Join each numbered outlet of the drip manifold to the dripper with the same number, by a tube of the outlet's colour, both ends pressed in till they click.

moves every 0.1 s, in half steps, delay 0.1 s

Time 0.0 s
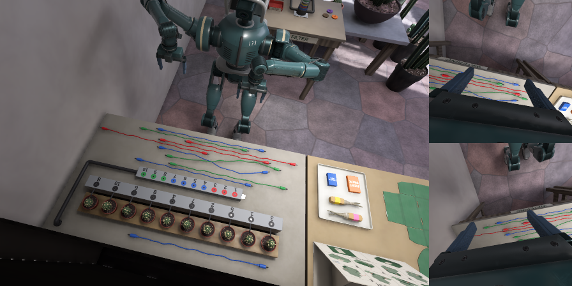C560 R458702472500600501598500481110e430654542 L555718444500600501598500481110e629675455

hold
B503499500
B511497500
B522493499
B533489498
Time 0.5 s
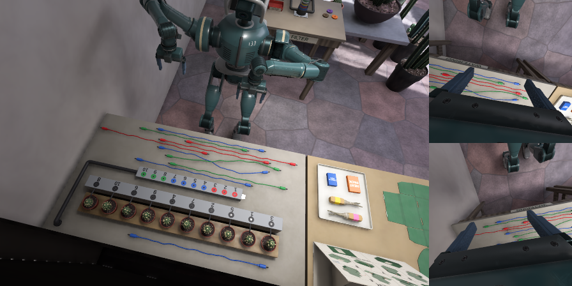C560 R457702470500600500598500481110e429654540 L554718442500600500598500481110e628675453

B543486498
B551484498
B557483498
B561481498
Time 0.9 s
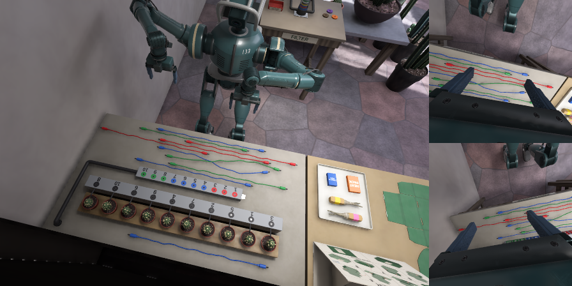C560 R447702453500600500598500481110e420654525 L544718424500600500598500480110e619675437

B563480498
B563480498
B561480498
B558481498
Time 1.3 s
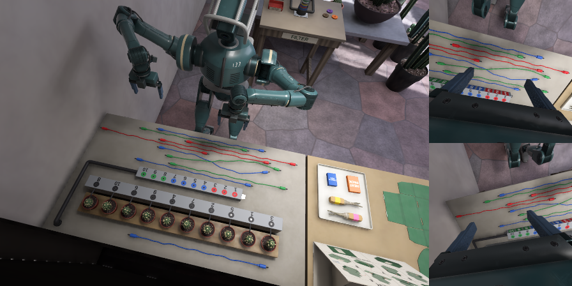C560 R432702428500600501598500480110e406654501 L529719399500600501598500479110e605675412

B553483498
B545486498
B536489498
B526492499
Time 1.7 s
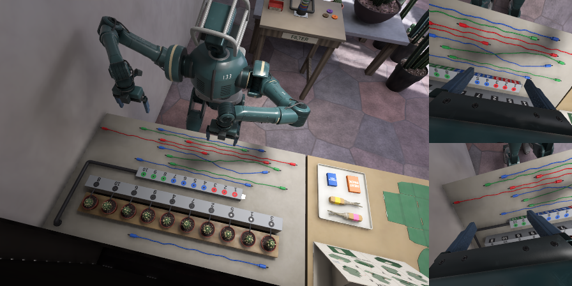C560 R421702408500600501598500479110e394654480 L517719379500600501598500479110e592675391

B516495499
hold
hold
hold
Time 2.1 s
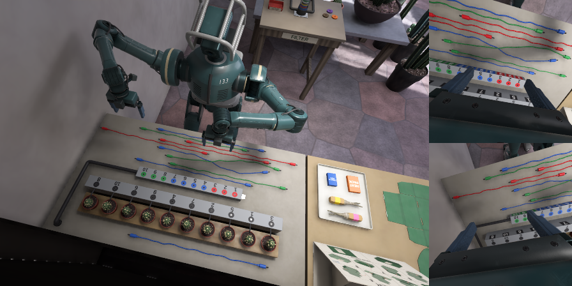C560 R417702404500600501598500479110e390654474 L514719373500600501598500479110e588675383

hold
hold
hold
hold
R500498500 L500498500
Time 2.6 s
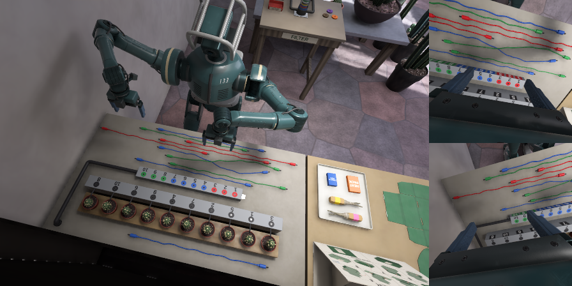C560 R418702404500600500598500479110e391654474 L514718374500600501598500479110e588675383

R500488500e500486500 L500488500e500486500
R500472500e500470500 L500472500e500470500
R500462500e500462500 L500462500e500462500
R500466500e500466500 L500466500e500466500
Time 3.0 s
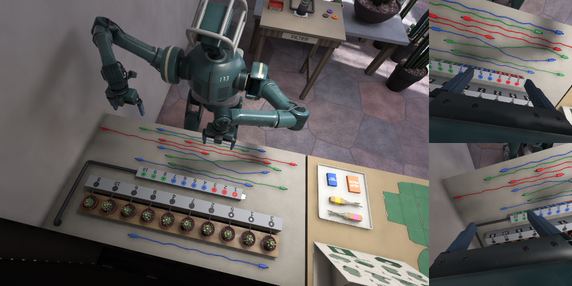C560 R418698404500600500598500479110e391651474 L514714374500600501598500479110e588672383

R500480500e500478500 L500480500e500480500
hold
hold
hold
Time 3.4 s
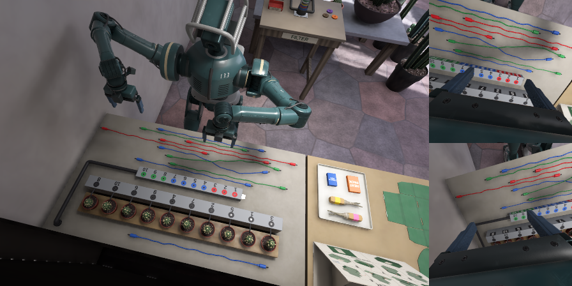C560 R418694404500600501598500479110e391646474 L514711374500600501598500479110e588667383

hold
L517510493496492498460
L536522486491482493460
L552532481486474492460
L560538476483470491460
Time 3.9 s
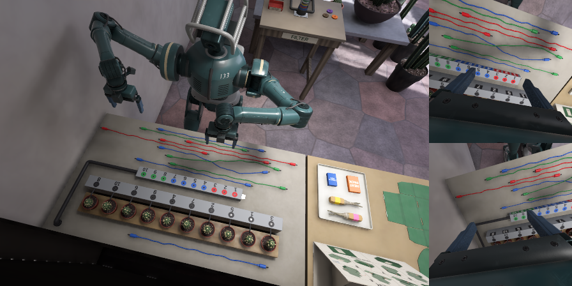C560 R418694404500600501598500479110e391646474 L518713372503600498599497485099e590668384

L565540476485468490460
L566540475485468490460
L566540475483468491460
L567540476483468491460e536508518
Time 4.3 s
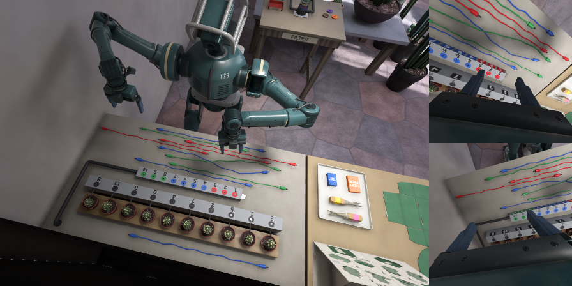C560 R418694404500600500598500479110e391646474 L531721367511599488599490508063e599671387

L566538477484468489468
L565538476484468489500
L566540477485468490500
L567540476483468491500
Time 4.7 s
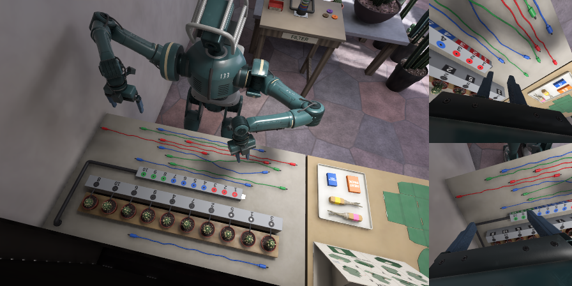C560 R418694404500600500598500479110e391646474 L548731362524595479592484536023e608675391

L567538476482468490500
L566538477484468489500
L567538479485468490500
L567538479483468491500
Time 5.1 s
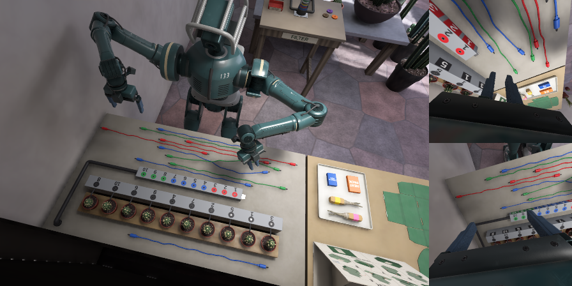C560 R418694404500600500598500479110e391646474 L560739358535590476581484556022e612679393

L567538479482468490500
L567538479484468489500
L565538480485468490500e511512507
L565538480483468491500
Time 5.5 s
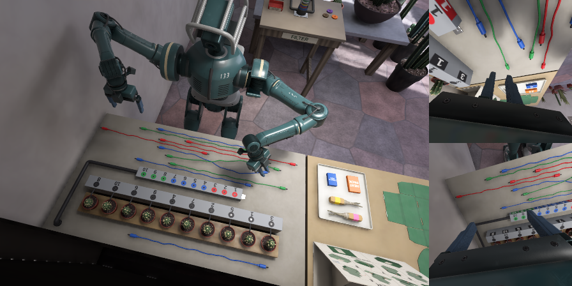C560 R418694404500600500598500479110e391646474 L575747354548584475564486575022e616683396

L567538479482468490500
L565538480484468489500
L565538480485468490500
L563538481483468491500
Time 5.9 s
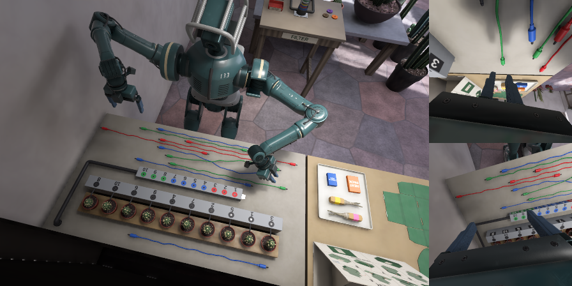C560 R418694404500600500598500479110e391646474 L589755349560577478543492590022e618687397

L556532485486472492500
L542524489489480493500
L522514494494490497500
hold
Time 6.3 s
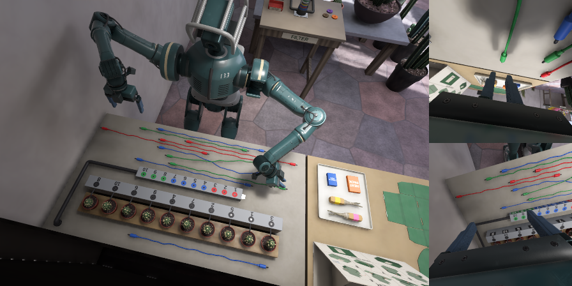C560 R418694404500600501598500479110e391646474 L601762346568571484524499597022e618691396

L502500499500500500500
hold
L499500498
L494500501 B500502500
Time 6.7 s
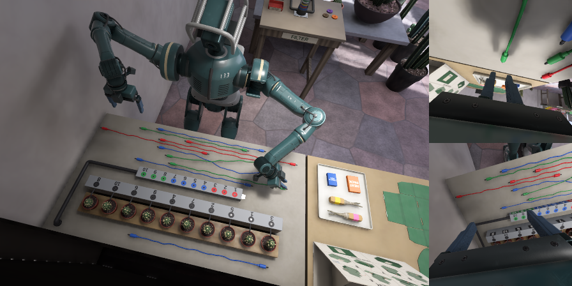C560 R418694404500600501598500479110e391646474 L602763346569571484522500597022e618691396

L489500502 B500504500
L486500504 B500507500
L481500504 B500510500
L477500504 B500512500
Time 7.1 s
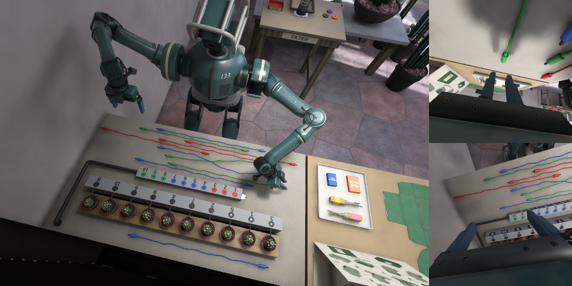C560 R420694404500600501598500479110e393646473 L602763346569571484523500597022e619691395

L474500506 B500513500
L472500507 B500514500
L471500506 B500515500
L474500506 B500515500
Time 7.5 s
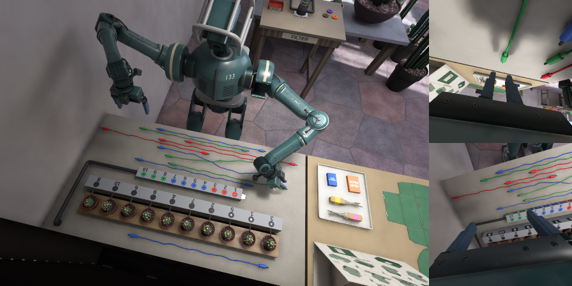C560 R425694402500600501598500479110e399646472 L602763346569571484522500597022e622692391

L474500506 B500514500
L478500506 B500512500
L481500504 B500509500
L486500504 B500507500
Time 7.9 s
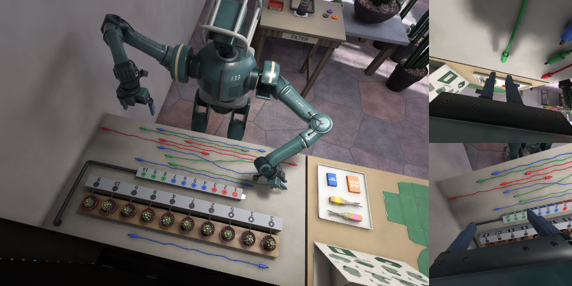C560 R431694401500600501598500479110e404646471 L602763346569571484523500597022e624692388

L492500502
hold
hold
hold
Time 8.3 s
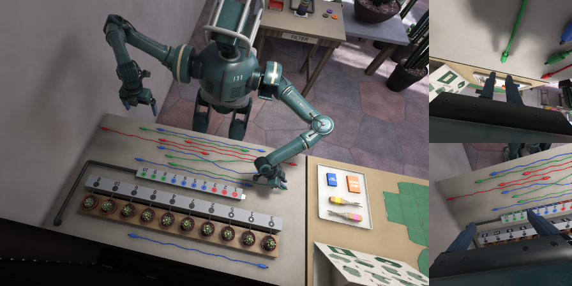C560 R432694401500600501598500479110e405646471 L602763346569571484522500597022e625692387

hold
hold
hold
R497500502500502500500
R491500505499506498500
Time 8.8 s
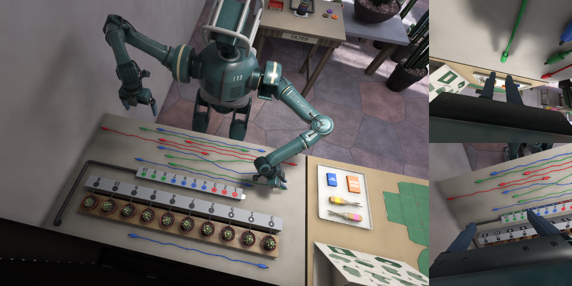C560 R432694401500600501598500479110e405646471 L602763346569571484522500597022e624692387

R486502508496508498500
R482502508496510498500e496506521
R478502511498514497500e496506525
R476504514497516495500e491512528
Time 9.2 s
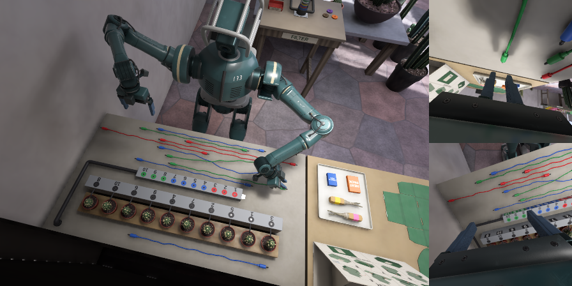C560 R429695402501600499596498474110e404648474 L602763346569571484522500597022e624692387

R472508516496518493500e488520535
R472510519495520491500e489522537
R472514519494522490500e487528538
R473516518494524490500e486534539
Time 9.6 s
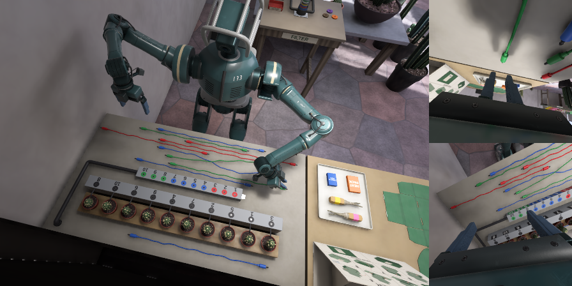C560 R424696406506600495592493461110e402651481 L602763346569571484522500597022e625692387

R476522519495524487500e485540537
R481526518495522484500e484546535
R486530515494522482500e484550532
R492534510496522481500e485554525
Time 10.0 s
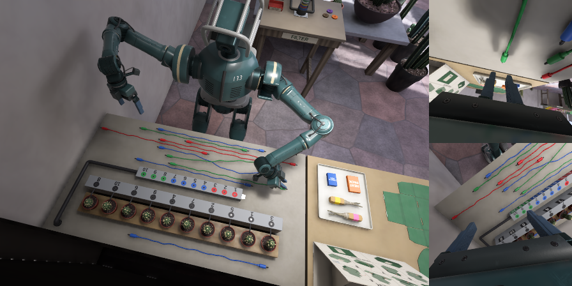C560 R418700409515598489582482446110e398660489 L602763346569571484522500597022e625692387

R499536505498520480500e484558516
R509538499497516479500
R520540495498514478500e485562502
R528542488501512478500e484566493
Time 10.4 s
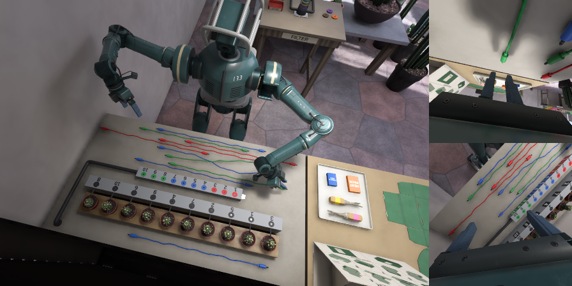C560 R418708411527595483570468436110e395673493 L602763346569571484522500597022e625692387

R534542482502508480500e485564483
R537542480503506482500e485560474
R541542478508506486500e490558464
R546540475511506491500
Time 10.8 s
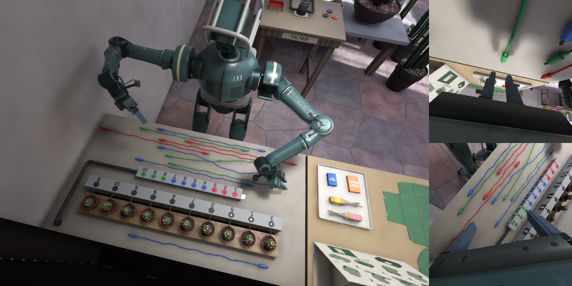C560 R426718407541589482558459430110e391689487 L602763346569571484522500597022e625692387

R549540473513504495500e491552442
R553536471511500498500e495526440
R555530472511498503500e497510437
R556526474512498509500e501506427
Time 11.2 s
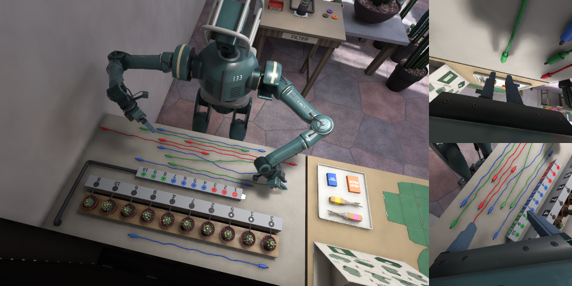C560 R436725402544589489556463426110e390696478 L602763346569571484522500597022e624692387

R555522475512496512500e502500429
R550520478509496515500e506490431
R544518481508496521500e509480432
R539514484507498524500e511468433
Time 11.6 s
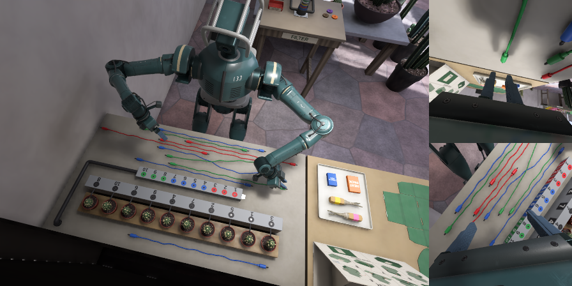C560 R447730397537593497560474424110e391696462 L602763346569571484522500597022e625692387

R530512484505498527500e516464437 Le499502498
R521508485503500528500e519456442
R513506487501500530500e521452448
R505504488498502532500e521450457
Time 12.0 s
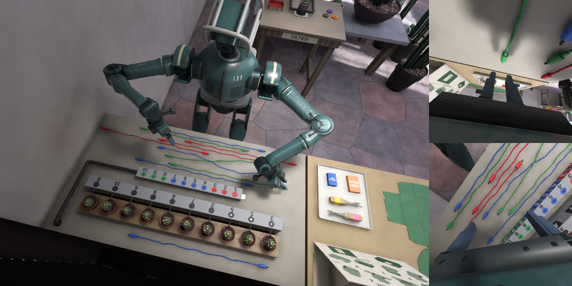C560 R454733394518598501565489425110e395689448 L602763346569571484522500597022e625692387

R496500489498504532500e523448463
R491496489496504533500e525446467
R485494490495504531500e524448474
R482494492494506529500e524452479
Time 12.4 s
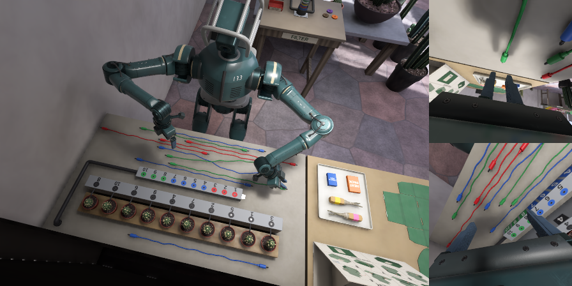C560 R454733391494600499564503423110e400677440 L602763346569571484522500597022e624692387

R479492492495506526500e523454484
R479490492494506525500e520454491
R479488492494506522500e519460493
R480488493495506519500e518466494
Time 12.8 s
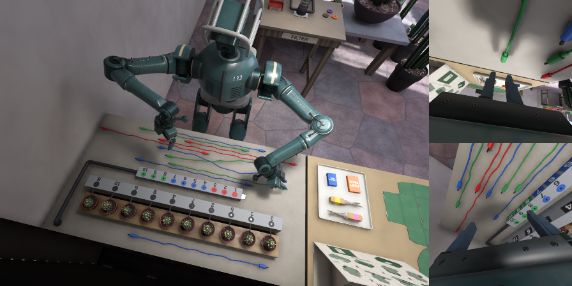C560 R450732389474596496559512420110e405667437 L602763346569571484522500597022e624692387

R483488494493504516500e516474495
R486490496494502513500e511478498
R488494500496502509500e511484498
R493496500499502505500e507486500
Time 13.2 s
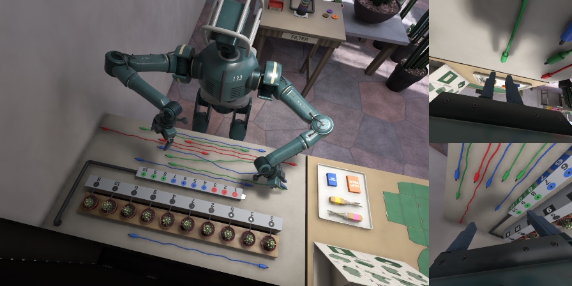C560 R446729388462592492555516418110e408661436 L602763346569571484522500597022e625692387

Re504494500
hold
hold
R499502498500502500460
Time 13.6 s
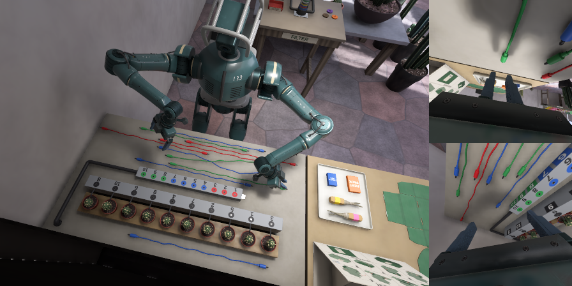C560 R445729388460591492554516417110e409660436 L602763346569571484522500597022e624692387

R504514495498508504460
R510526489494516510460
R515538486492524514460
R518546483490530515460
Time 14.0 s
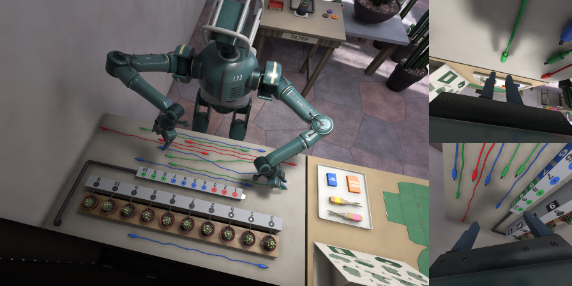C560 R446732387456590493548517414092e411660432 L602763346569571484522500597022e625692387

R519550482490532515460
R520550483490532515460
R520550483489530516460
R520550483489530516467
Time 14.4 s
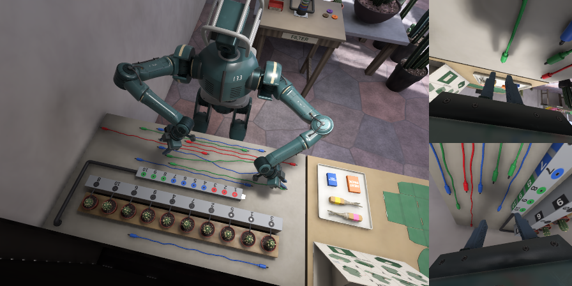C560 R450742384445584499525515404056e422664419 L602763346569571484522500597022e625692387

R520550483488532514500
R520550483489532513500
R521550485490532515500
R520548486490530515500
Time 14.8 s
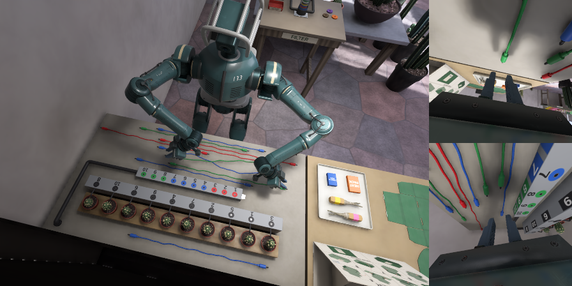C560 R455753380437577506500508400023e433672408 L602763346569571484522500597022e625692387

R518540487491526512500
R514532489492520510500
R509518495495510508500
hold
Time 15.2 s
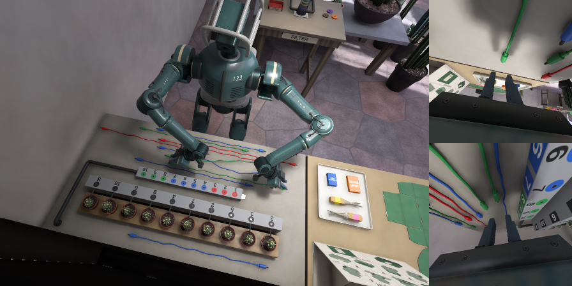C560 R459763377431571515479500402023e444681402 L602763346569571484522500597022e625692387

R500500500
hold
R500504500 L503504501500498500500
R498528504501500497500 L507526500
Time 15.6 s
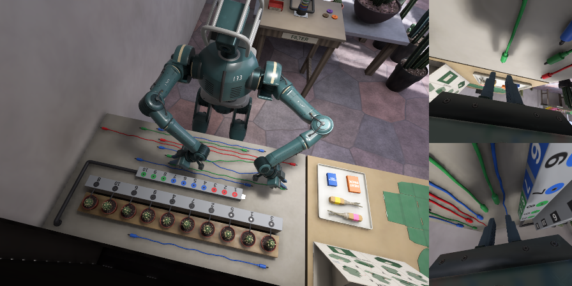C560 R459763377430570515479500402023e444681402 L602763346569571484522500597022e625692387

R497552506501498497500 L510548501500498500500
R498554504 L507554500
R501542502 L502544499
R500526504 L500526500
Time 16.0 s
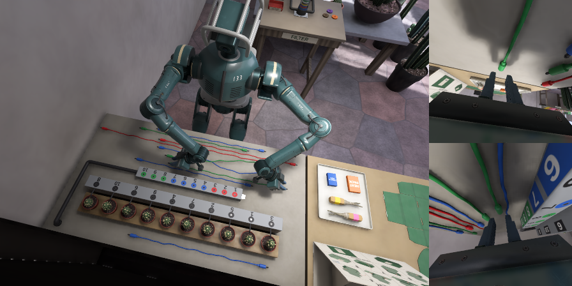C560 R458771378431571515480501402023e444686401 L604771346569571485521500598022e624696386

R501512506 L500510500
R500506504 L500504500
R502506503 L500506500
R501508502 L500510500
